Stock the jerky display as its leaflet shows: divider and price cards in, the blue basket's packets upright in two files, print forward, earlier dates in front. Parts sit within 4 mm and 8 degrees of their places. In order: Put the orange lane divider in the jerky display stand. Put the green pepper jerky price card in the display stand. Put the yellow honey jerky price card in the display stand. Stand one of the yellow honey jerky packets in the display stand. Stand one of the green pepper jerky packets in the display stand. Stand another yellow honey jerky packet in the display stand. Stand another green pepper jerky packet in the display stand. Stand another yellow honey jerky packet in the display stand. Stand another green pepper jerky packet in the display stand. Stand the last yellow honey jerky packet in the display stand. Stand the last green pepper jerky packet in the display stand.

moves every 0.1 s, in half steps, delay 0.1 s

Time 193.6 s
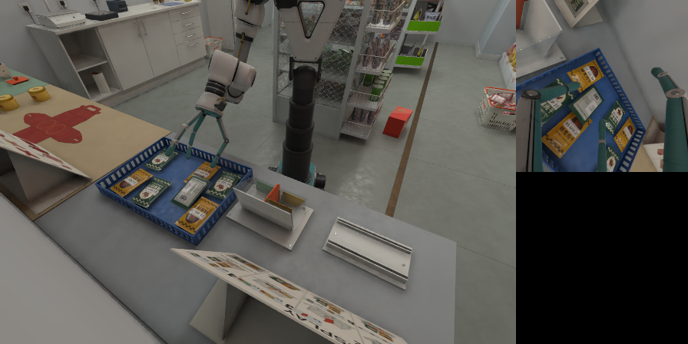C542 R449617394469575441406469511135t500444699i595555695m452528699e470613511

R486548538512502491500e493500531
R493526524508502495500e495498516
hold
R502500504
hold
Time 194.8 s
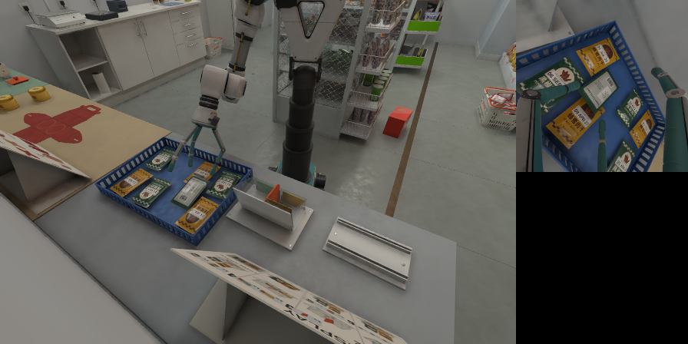C542 R445632400473582449404474509135t500444699i595555695m452528699e469613518

R500532496
R501530498
R502528501
R502518501
R503508502
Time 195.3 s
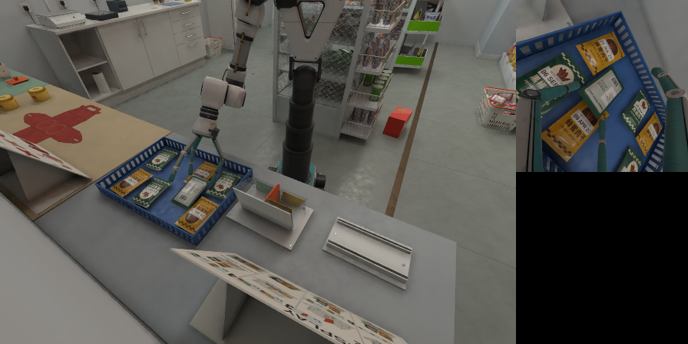C542 R444640398473582450404474509135t500444699i595555695m452528699e471614519

Rm499498501
Rm498496502
R502500501m497493502
Rt500507500m501492501
Rm507489499
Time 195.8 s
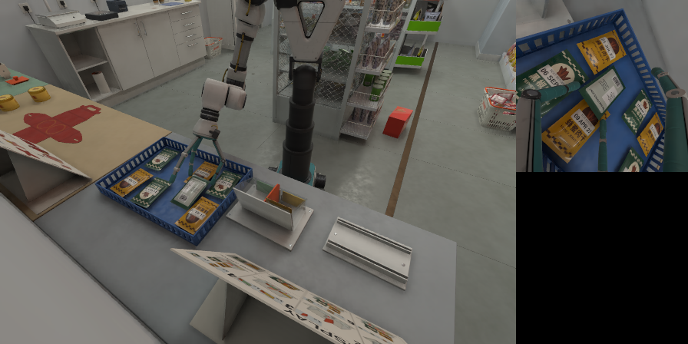C542 R444641399472582450404473509134t500444699i595555695m452528700e471614519

Rt500505500m507491499
Rt500502501m506492500
Rt500504501m505492500
Rt500507500m505492500
Rt500510499
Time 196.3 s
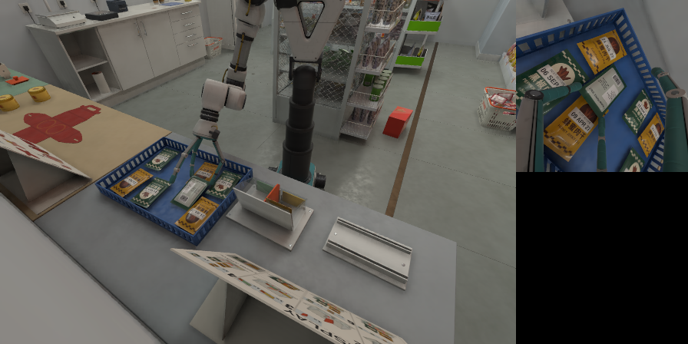C542 R444641399473582450404474509127t500448700i595555695m457524700e471614519

hold
Rt500510499
Rt500510499m505491499
hold
hold
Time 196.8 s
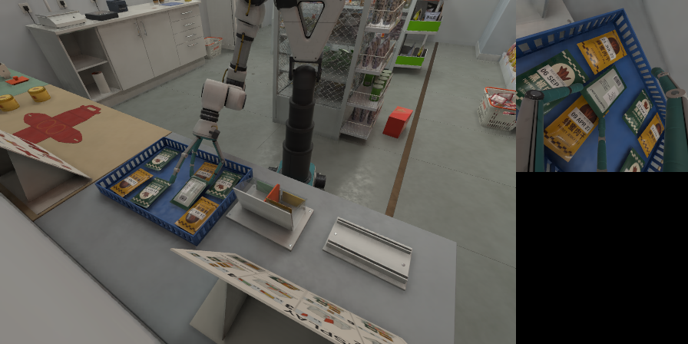C542 R444641398473582450404474509127t500451699i595555695m456525700e471614519

R501476498496500502500t500499500m504494499
R500456496495500504500e486494496
R500438493492500505500m505494499e483494490
R498434492492500505500t500503500m504496500
R496436488490500505500t500504500
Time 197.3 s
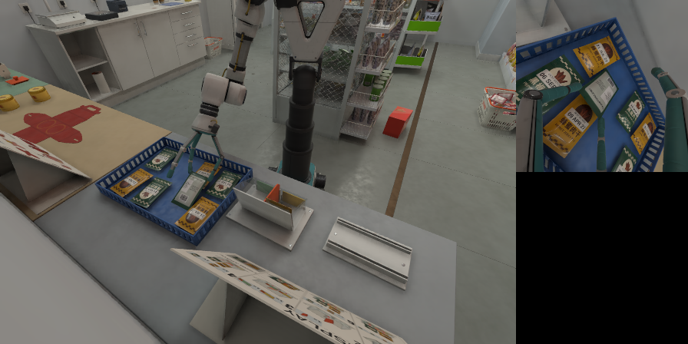C542 R443635397471580447404472510128t500448699i595555695m456524699e470613519

R491436483488500509500m503496500
R488442477485500510500
R486446473482500510500
R487460476482500510500
R493476484
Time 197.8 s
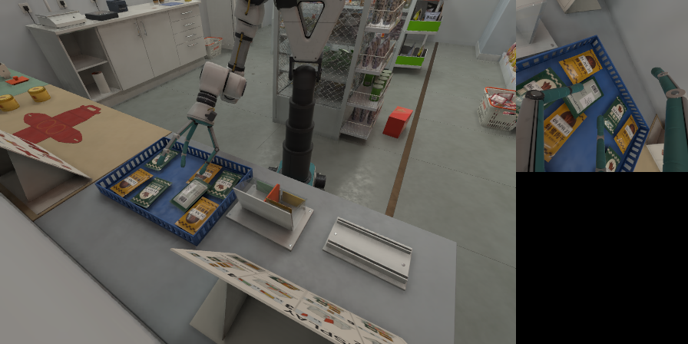C542 R440622392467573440406468513123t500452699i595555695m459520699e468613515

hold
hold
hold
Rt500494500m497506500
R502496501
Rt500494500m497505500
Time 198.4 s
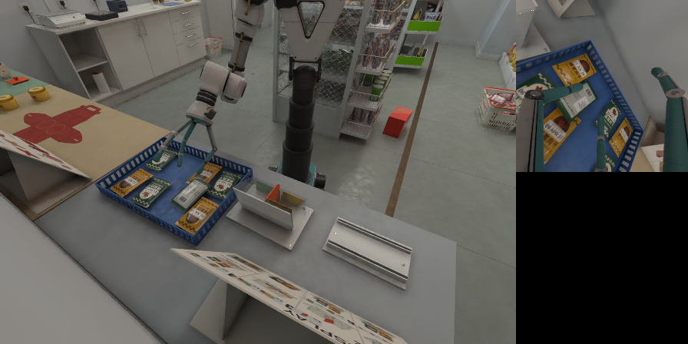C542 R439620391465569437407466514126t500449700i595555695m458523699e468613516

Rt500497500m495503500
Rm495503500
hold
hold
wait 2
R509520505493504508500
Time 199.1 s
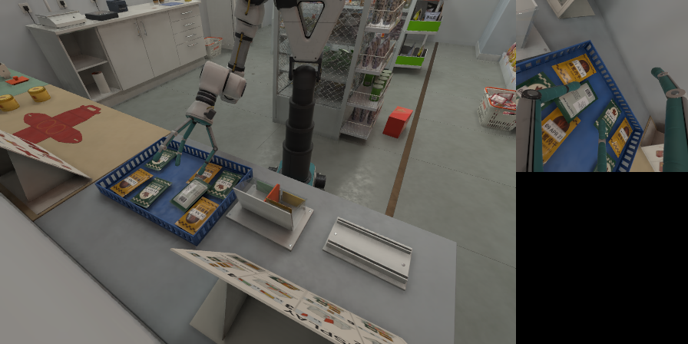C542 R439620390465569437407466514135t500444699i595555695m452528699e468613516

R515544507487508513500
R523568512480512521500
R523570512478514522500e571518568
R524570510479512520500e567512559
R519560507482510517500e554508542
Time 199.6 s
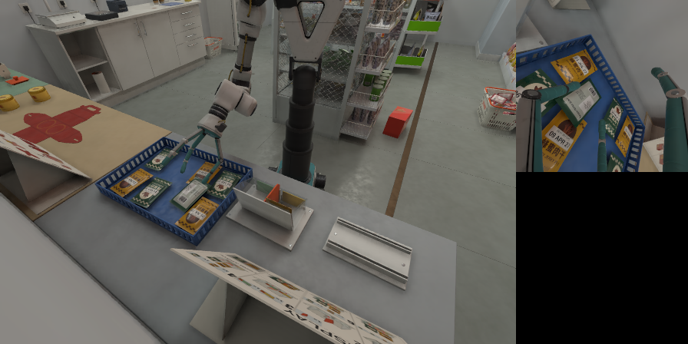C542 R441630392454558433412459525135t500444699i595555695m452528699e477615524

R515548502488506512500e537504527
R507538500493504508500
R501530498
R498526499
R500516500
